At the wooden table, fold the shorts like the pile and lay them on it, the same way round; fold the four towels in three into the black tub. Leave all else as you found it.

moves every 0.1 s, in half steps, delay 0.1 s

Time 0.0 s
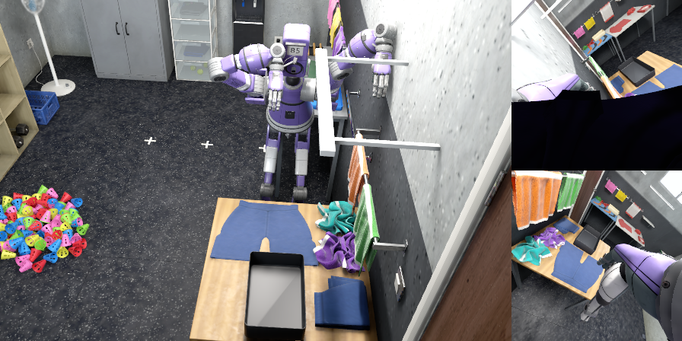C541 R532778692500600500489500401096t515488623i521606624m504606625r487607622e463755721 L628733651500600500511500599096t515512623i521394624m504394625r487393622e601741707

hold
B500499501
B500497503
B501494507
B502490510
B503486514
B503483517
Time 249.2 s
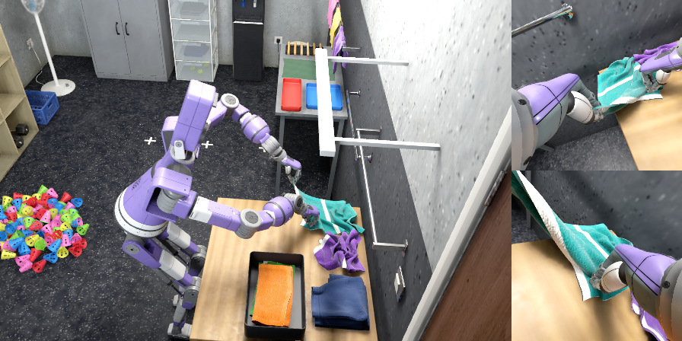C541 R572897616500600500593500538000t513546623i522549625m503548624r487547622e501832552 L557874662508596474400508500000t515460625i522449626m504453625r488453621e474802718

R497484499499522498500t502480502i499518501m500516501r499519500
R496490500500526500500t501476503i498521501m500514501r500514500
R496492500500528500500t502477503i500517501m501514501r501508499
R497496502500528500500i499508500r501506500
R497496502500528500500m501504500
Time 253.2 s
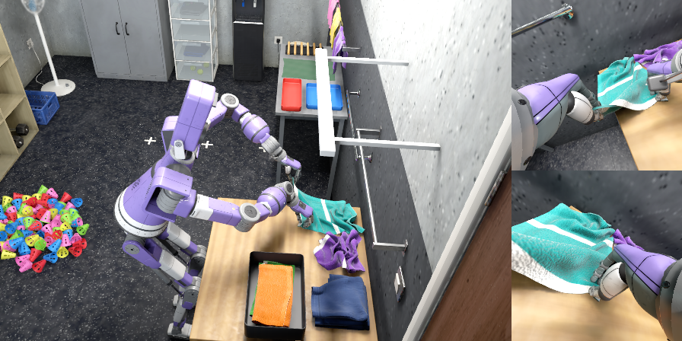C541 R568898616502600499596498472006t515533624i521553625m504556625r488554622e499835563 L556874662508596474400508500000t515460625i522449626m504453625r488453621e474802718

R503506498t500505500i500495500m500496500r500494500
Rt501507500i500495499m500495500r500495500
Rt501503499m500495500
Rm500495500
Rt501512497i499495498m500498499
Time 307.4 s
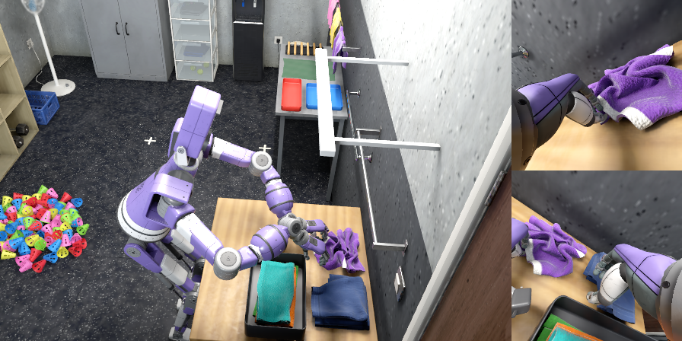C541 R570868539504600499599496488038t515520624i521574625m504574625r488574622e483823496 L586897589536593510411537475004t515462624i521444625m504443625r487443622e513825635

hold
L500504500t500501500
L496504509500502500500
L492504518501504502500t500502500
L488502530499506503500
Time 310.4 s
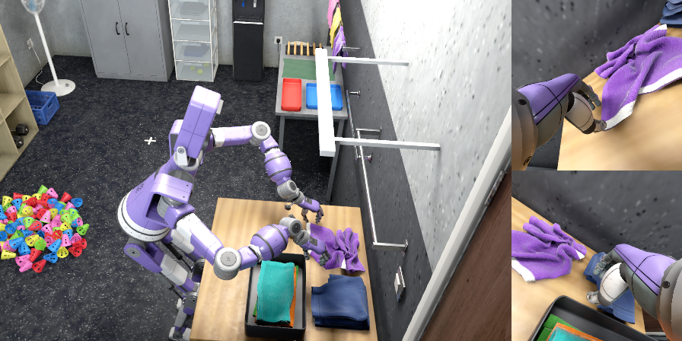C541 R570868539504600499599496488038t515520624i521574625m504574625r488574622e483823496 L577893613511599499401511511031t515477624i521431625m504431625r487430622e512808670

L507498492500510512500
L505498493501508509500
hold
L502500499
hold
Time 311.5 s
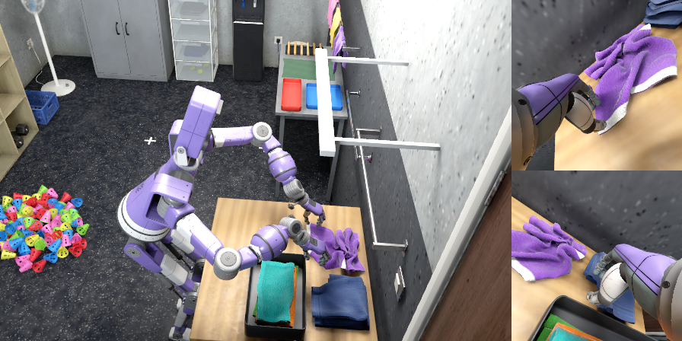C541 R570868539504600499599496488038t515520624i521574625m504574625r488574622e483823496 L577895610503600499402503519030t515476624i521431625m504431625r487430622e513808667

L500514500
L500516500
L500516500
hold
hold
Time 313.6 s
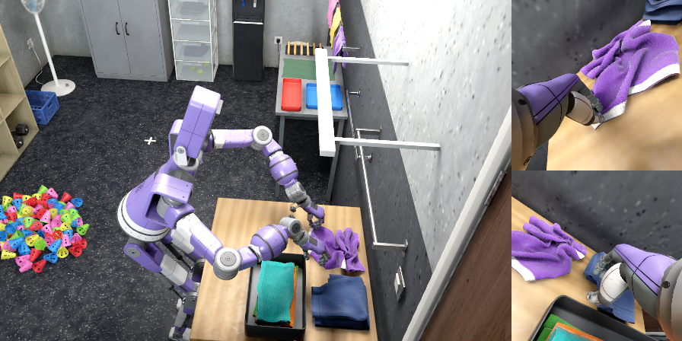C541 R570868539504600499599496488038t515520624i521574625m504574625r488574622e483823496 L580898609503600499402503519003t514465626i522446626m503448627r487451622e514811665

Lt501494498m501503498
L498508501t502479493i499509496m501505496
Lt504465486i498516493m501508495
Lt505456479i497521489m501512494
hold
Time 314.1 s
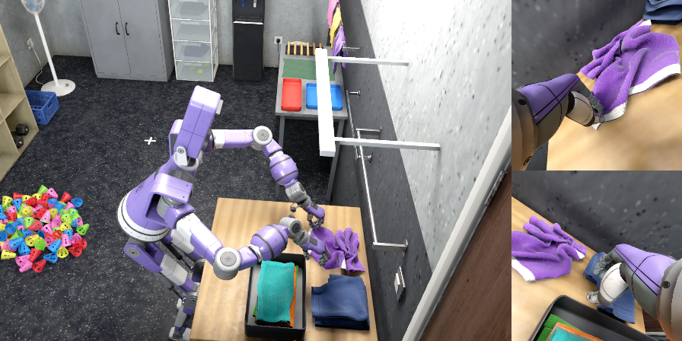C541 R570868539504600499599496488038t515520624i521574625m504574625r488574622e483823496 L580898609503600499402503519000t515464625i521447626m506449626r487453622e514811664

Lm499513493
hold
hold
L496496500500500500500e502490499
L492482498499498498500
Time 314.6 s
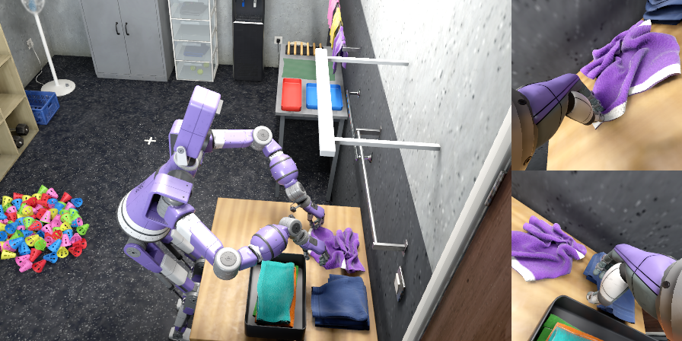C541 R570868539504600499599496488038t515520624i521574625m504574625r488574622e483823496 L580897610503600499402503519000t516463626i522447626m509449626r487453622e514810665

L490464494498498497500
L487450494495496496500
L485440490494496497500
L485438490495496496500e493464523
L485438490494496494500e494464517
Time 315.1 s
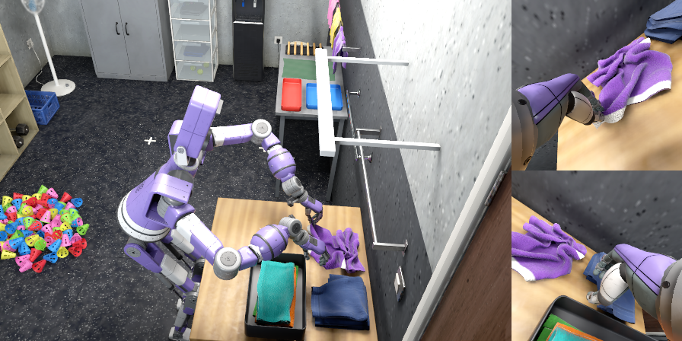C541 R570868539504600499599496488038t515520624i521574625m504574625r488574622e483823496 L576884607507600495401507515000t515463626i522447626m509449626r487453622e513803670

L484438488494496494500
L484438488495496491500
L483438487495498491500
L485438486495498491500e492470514
L485438486495498491500e493470508
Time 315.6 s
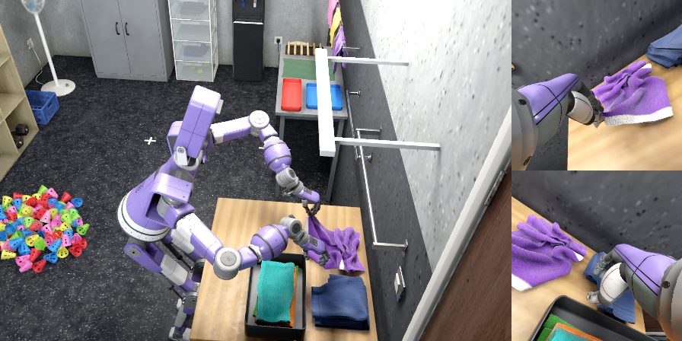C541 R570869539504600499599496488038t515520624i521574625m504574625r488574622e483823496 L572868604514599491402515512000t515463625i522447626m509449626r487453622e510795675

L485436486497498490500e494472506
L485436486496496489500e492470507
L485440486495496491500
L485436483495498491500
L484442484495498491500
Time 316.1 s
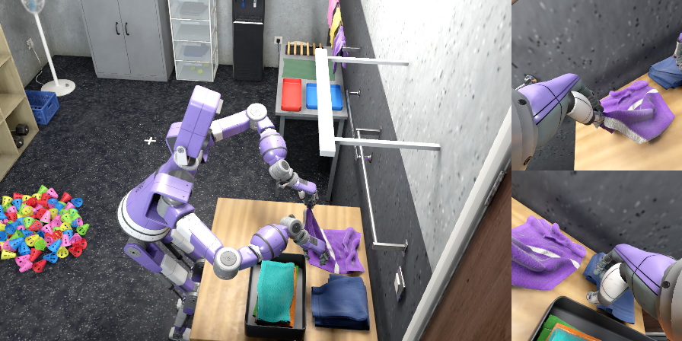C541 R570868539504600499599496488038t515520624i521574625m504574625r488574622e483823496 L569851600523596487403525509000t515462625i522447626m509449626r487453622e508788677

L485440483496498489500
L485440483497498490500e495474499
L486446485496498493500e494470497
L490458487496498493500
L492472491
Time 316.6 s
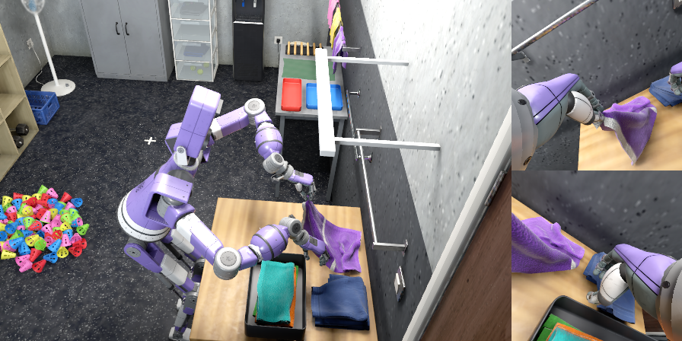C541 R570869539504600499599496488038t515520624i521574625m504574625r488574622e483823496 L565836596532593484406533505000t515462625i522447626m509449626r487453622e507782676

L496484493499500498500
L498494497
hold
hold
hold
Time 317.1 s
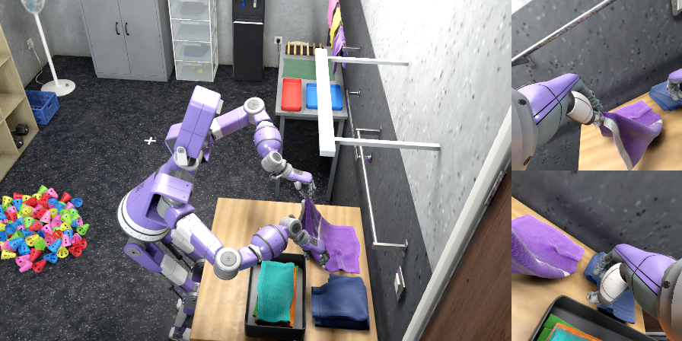C541 R570868539504600499599496488038t515520624i521574625m504574625r488574622e483823496 L565834595532593483406534505000t515462625i522447626m509449626r487453622e507781676

hold
hold
hold
hold
hold
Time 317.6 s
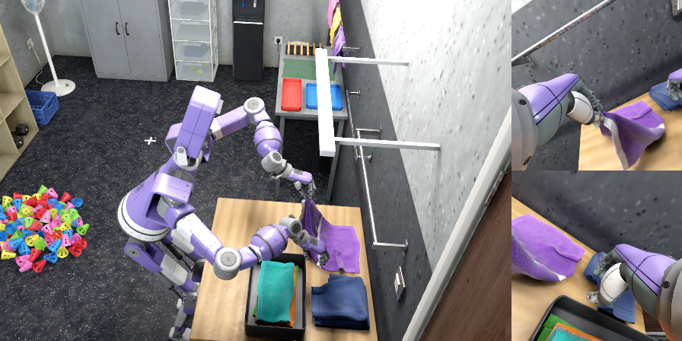C541 R570868539504600499599496488038t515520624i521574625m504574625r488574622e483823496 L565834595532593483406533505000t515462625i522447626m509449626r487453622e507781676

hold
hold
hold
hold
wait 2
R496498498t500502500i500497500m500497500r500496500 L493500492
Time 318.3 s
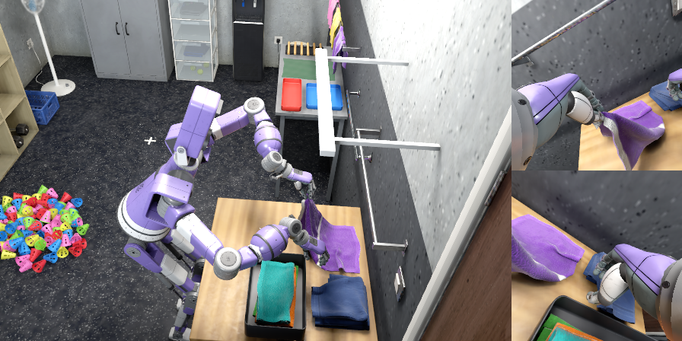C541 R570868539504600499599496488038t515520624i521574625m504574625r488574622e483823496 L565834595532593483406533505000t515462625i522447626m509449626r487453622e507781676

R490498494t500503500i500498500m500499500 L485498483
R485496490t501514498i500492499m500496499 L478498474501500502500
R481494491500502500500t500502500i500498500m500497500 L472498468500500504500
R480494489t501510498i500493499m500496499 L466498462500500504500e508486470
R477494488t500495501i500502500m500499500 L462498459500502504500e508486463
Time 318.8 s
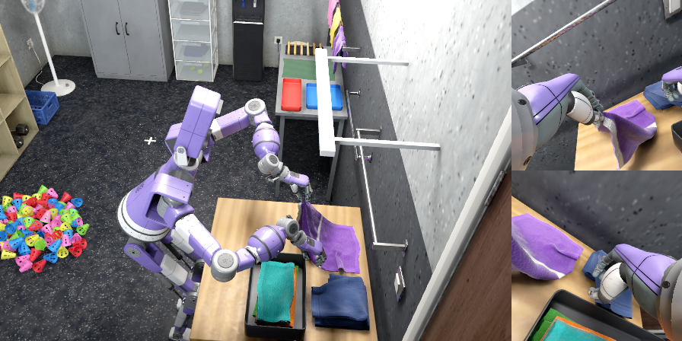C541 R566867537504600499599496487025t515528623i521568625m504569625r488570622e480822493 L558834588530594483405531506000t515462625i522447626m509449626r487453622e509779670

R476494486 L461496458500502504500e507484464
R477494488501502502500i500503501m500501501 L463496457501500506500e508490463
R478496490 L465498460501500506500e508494463
R481494491 L470498464500500504500e506492466
R483496491500502500500 L474498471
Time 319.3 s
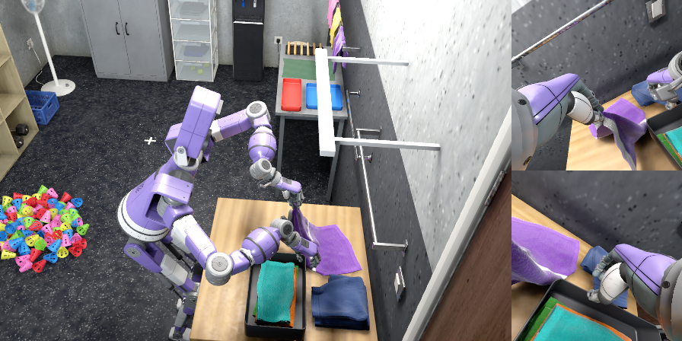C541 R560866534503600499599497486030t515524624i521569626m504569625r488570622e476821488 L549833577526595484404527506000t515462625i522447626m509449626r487453622e511777661

R487496494 L482500481499500503500
R492498498 L493504504
R493498504 L503510529499502503500
R493500511 L508520549499502503500
R490500515 L510528561498500504500e489518560
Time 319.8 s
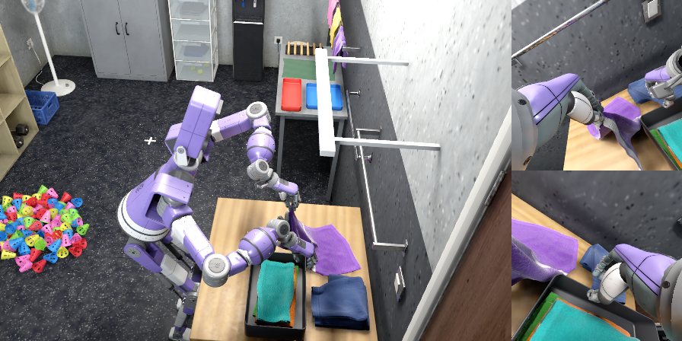C541 R557865534503600499599496486030t515524624i521569626m504569625r488570622e474821487 L547835580523596483403525507000t515462625i522447626m509449626r487453622e510778664

R488500519 L513538566496500505500e484520565
R485500522500502500500 L513544566496502505500
R486504527 L513552566497502506500
R488506530500502500500 L514558564497500506500
R488506530500504500500 L514560564495500507500
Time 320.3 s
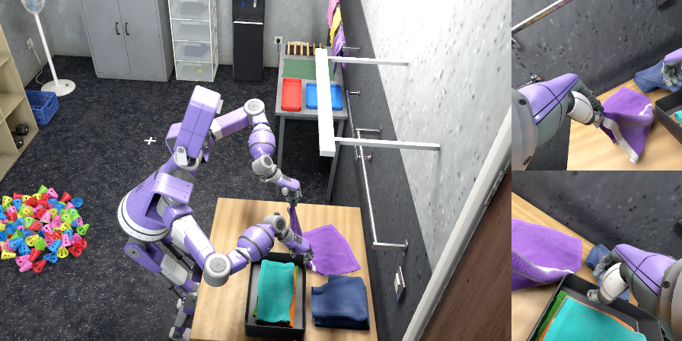C541 R554866540504600499599496484030t515524624i521569626m504569625r488570622e476822489 L551847597519596480402520507000t515463625i522447626m509449626r487453622e506787681

R487506533 L514560564495500507500e474534555
R487506533500504500500 L513558566497502506500e470528552
R488504535 L511554563497502506500e470528548
R489504537500502500500 L513554566497502506500e467528547
R489506537500504500500 L515554565495500507500e469522541
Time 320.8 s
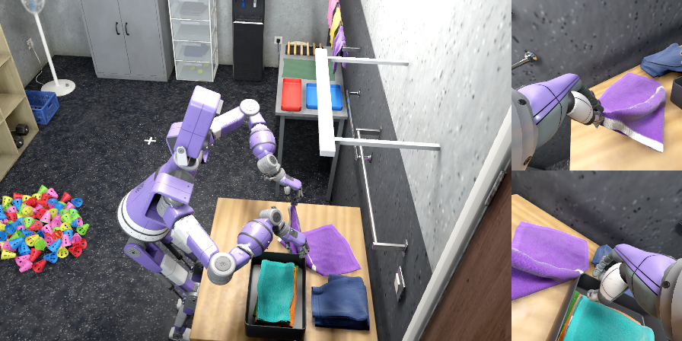C541 R551867549504600499598496481030t515524624i521569626m504569625r488570622e479825493 L554863614512596476401514508000t515463626i522447626m509449626r487453622e498795695

R491506536 L514550564495500507500e470518536
R492506535501502502500 L512544556497502506500e473520530
R494504529 L509536548499502505500e480514521
R496504521500502500500 L508524533
R497504511 L503514517499500503500
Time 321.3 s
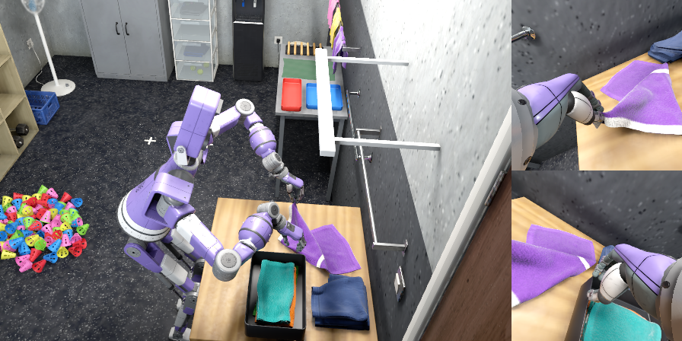C541 R549869557503600499598497479030t515524624i521569626m504569625r488570622e483827498 L556873628507596473401509509000t515463626i522447626m509449626r487453622e492799702

L501504506
hold
R499500498
hold
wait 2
R500502512500502500500
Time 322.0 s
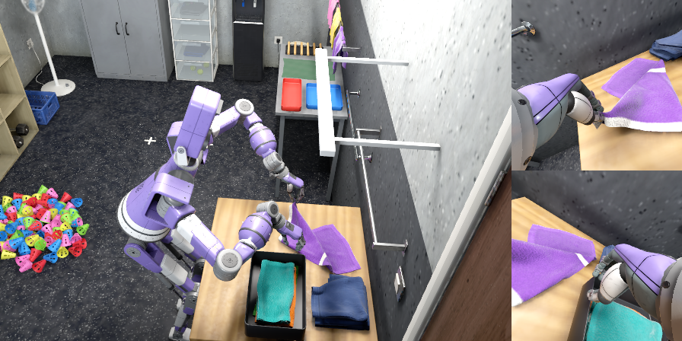C541 R548868558504600500598496479030t515524624i521569626m504569625r488570622e484827498 L557874629506596473401509508000t515463626i522447626m509449626r487453622e492799702

R500506528500504500500
R497512543498508501500e526508536
R496514553500510500500e531510545
R498518559500512500500e531516554
R497524562500512500500e530522559
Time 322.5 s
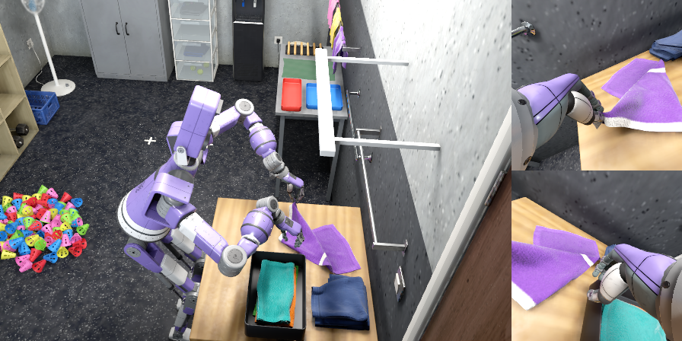C541 R548871567503600499596496473030t515524624i521569626m504569625r488570622e490830508 L557874629506596473401508508000t515463626i522447626m509449626r487453622e492799702

R498524564500512500500e527522563 L500498500
R499528561500512500500e523522563
R499530561500512500500e519520565
R500534563500512500500
R500538560500510500500
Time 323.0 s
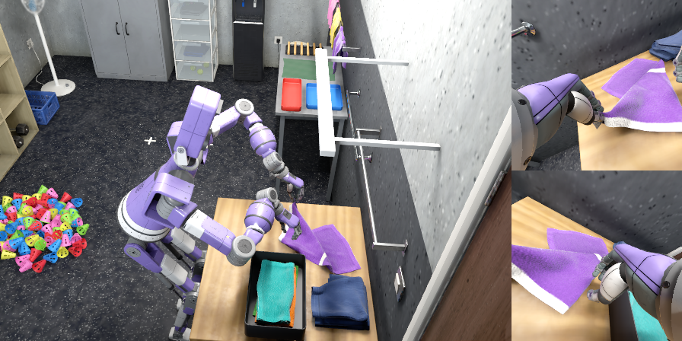C541 R547878584503600499592497462030t515524624i521569626m504569625r488570622e496836525 L556874629506596473401509508000t515463626i522447626m509449626r487453622e492799702

R502542555500510500500
R500544544500510500500
R500544532500510500500
R501538518
R502530511502504499500
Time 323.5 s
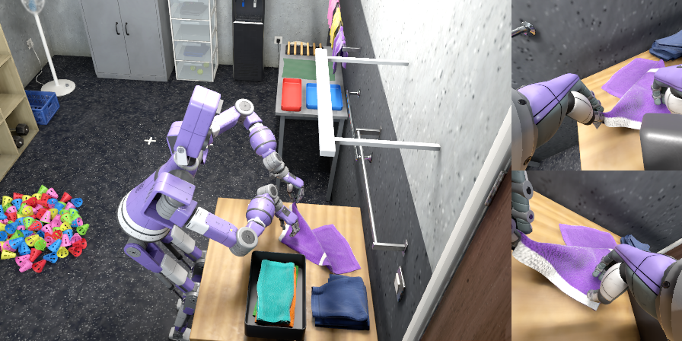C541 R548889596502600498589497454030t515524624i521569626m504569625r488570622e496842538 L556874629506596473401509508000t515463626i522447626m509449626r487453622e492799702

R500518504
R501506502500500500500
hold
hold
R500504500
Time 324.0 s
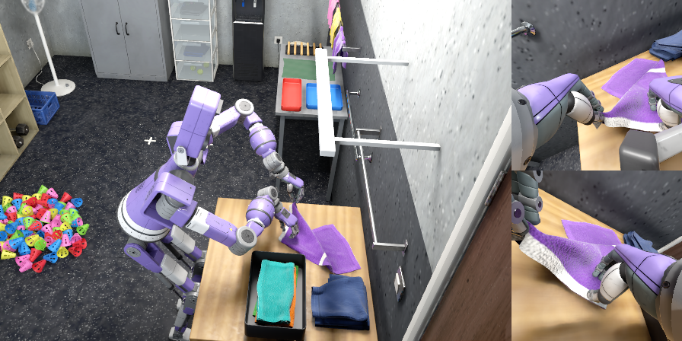C541 R548893597502600499588497453030t515524624i521569626m504569625r488570622e496843539 L557874629506596473401509509000t515463626i522447626m509449626r487453622e492799702

R498510501e502498499
R498514501
R498514501
R498514501
R498514501
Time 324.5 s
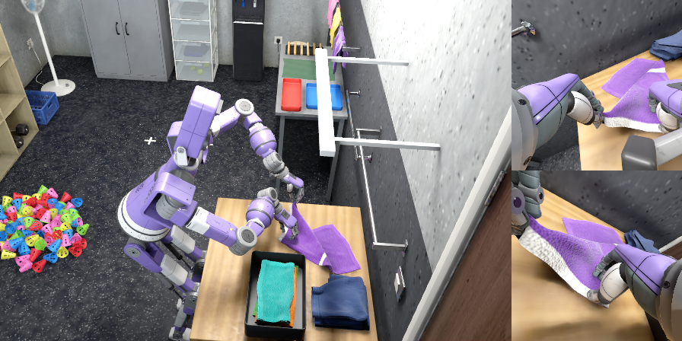C541 R548896597502600498588497453030t515524624i521569626m504569625r488570622e495844539 L556874629506596473401509508000t515463626i522447626m509449626r487453622e492799702

R498514501
R498514501
hold
hold
R497510499
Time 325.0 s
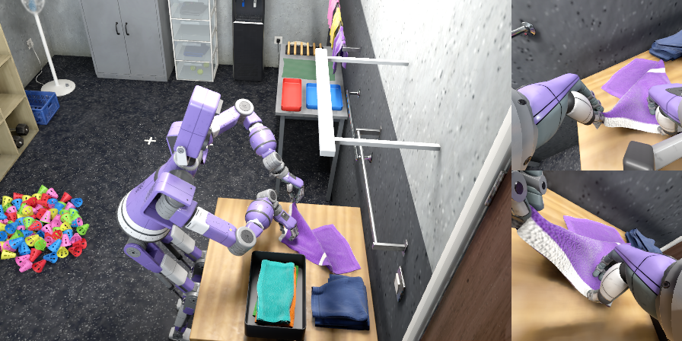C541 R548897597503600498588496453029t515524624i521569625m504569625r488570622e495844540 L556874629506596473401509508000t515463626i522447626m509449626r487453622e492799702

Rt500504500i500496500m500495500r500495500
R499510498t500505500i500495500
Rm500495500r500495500
R502510499t500504500i500495500m500494500r500495500
Rt499504500i501500500m500494500r500495500
R499510498i500501500m500494500r500495500
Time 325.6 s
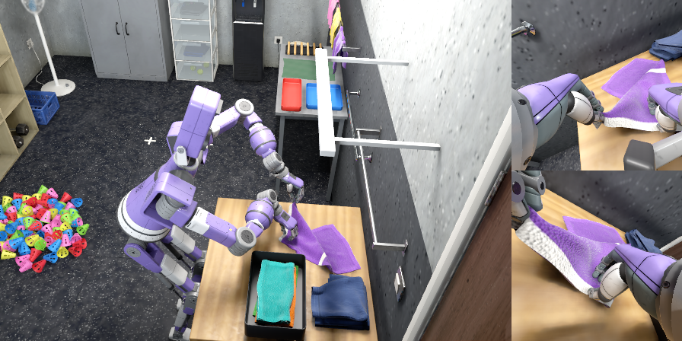C541 R548897596504600498588496453019t516530624i521565625m504563626r488563622e495844540 L556874629506596473401509508000t515463626i522447626m509449626r487453622e492799702

R499510498t500504500m500494499r500495500
R502510499t500504500m500494499r500495500
R502510499t500504500m500494499r500495500
R501510497t500504500m500494500r500494500
R501510497t500505500m500494500r500494500
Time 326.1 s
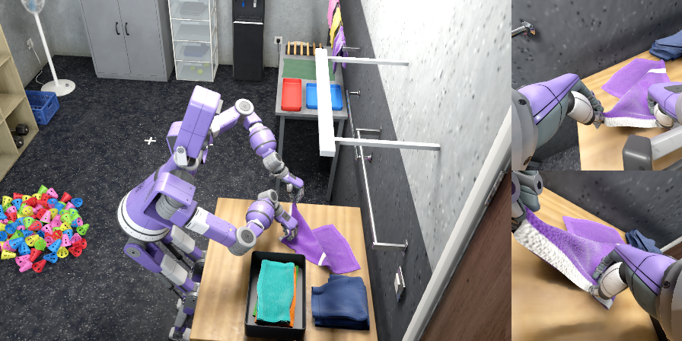C541 R549897596503600498588496453009t515535624i520563624m504556626r488555622e495844539 L556874629506596473401509508000t515463626i522447626m509449626r487453622e492799702

R502510496t500505500m500494499r500494500
Rt500506500m500493499r500495500
R501510497t500508499m500498499
Rt500509498i501501501m501496498r500503499
Rt502523491i500492498m501491495r500503499
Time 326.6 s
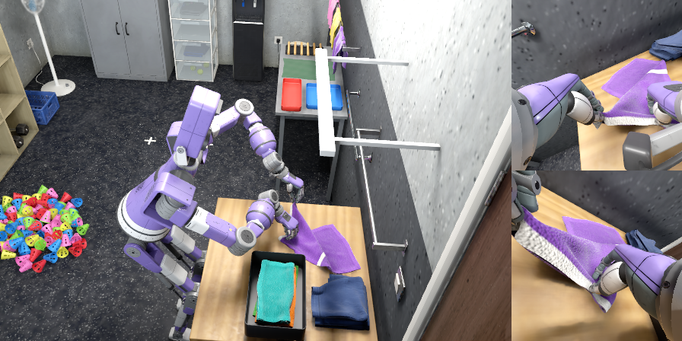C541 R549897596503600499588497453005t515537626i520562624m503553627r487548622e495844539 L556874629506596473401509508000t515463626i522447626m509449626r487453622e492799702

Rt504534483i500485495m501487493
Rt505538479i499483493m501485492
Ri499485494
Rt504533482
Rt502533481
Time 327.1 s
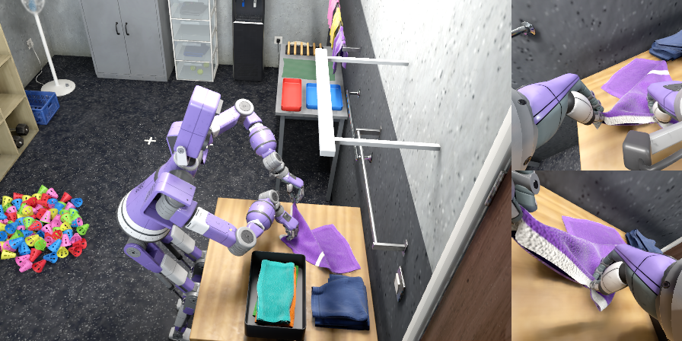C541 R550897596503600499588497453000t518543624i520559623m507553627r487551621e495844539 L556874629506596473401509508000t515463626i522447626m509449626r487453622e492799702

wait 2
R499504498501498502500
R500496496501494502500 L498500501
R501486495501492502500 L496500500
R503478494499490503500 L496500500
R503472494501488502500 L496500500
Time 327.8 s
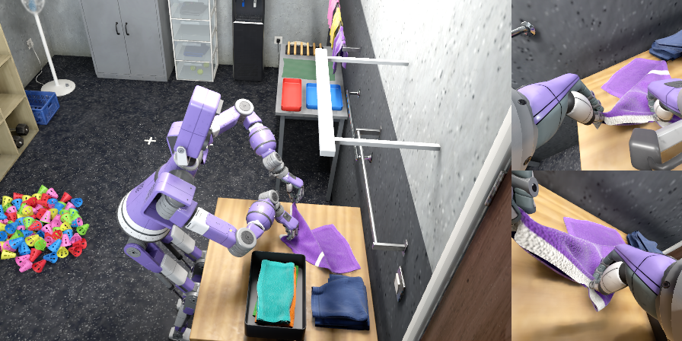C541 R550895595502600499590498457000t518543624i520559624m507553627r487551621e495843537 L556874629506596473401509509000t515463626i522447626m509449626r487453622e491799702

R504468491501486502500 L494500501
R502468492501486502500e508476474 L494500501
R503468494501486502500 L493500500
R503468494501486502500 L493500500
R503472494501488502500
